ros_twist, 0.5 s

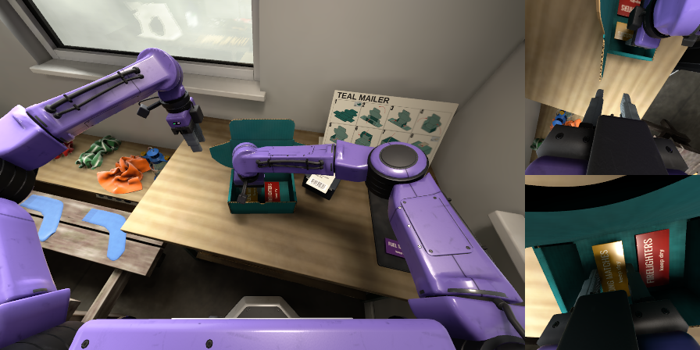R 517 42 44, 16 0 -99, 0 -100 0, 48. L 560 196 238, -1 -13 -99, -100 0 2, 33. Base. Head 0 52. Camera 126 0 637, 61 0 -79, 0 -100 0

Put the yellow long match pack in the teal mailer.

right_twist: {linear: {x: 0.003, y: 0.000, z: -0.015}, angular: {x: 0.00, y: 0.00, z: 0.00}}
right_gripper: {position: 0.043}
left_twist: {linear: {x: 0.000, y: 0.000, z: 0.000}, angular: {x: 0.00, y: 0.00, z: 0.00}}
left_gripper: {position: 0.033}
cmd_vel: {linear: {x: 0.000, y: 0.000}, angular: {z: 0.000}}
head: {pan: 0.00, tilt: 0.00}
